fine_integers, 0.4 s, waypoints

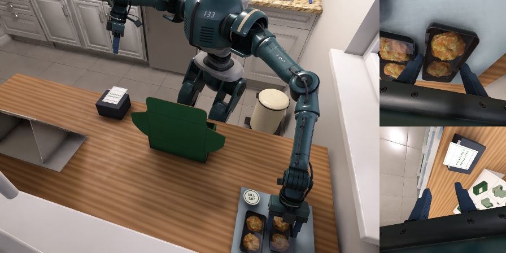R 404 -238 1056, 34 0 -94, 46 87 17, 45. L 446 722 831, 28 27 -92, -50 86 10, 70. Base. Camera 852 670 1621, -48 -45 -75, -71 70 3
40375,-23828,105555,7134,27060,1213,4486,44560,72238,83079,-6946,26971,2798,6987,0,0,0

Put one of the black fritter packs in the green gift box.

40374,-23829,105564,7136,27060,1212,4486,43322,70008,88555,-6025,27151,2663,6502,-1,2,2
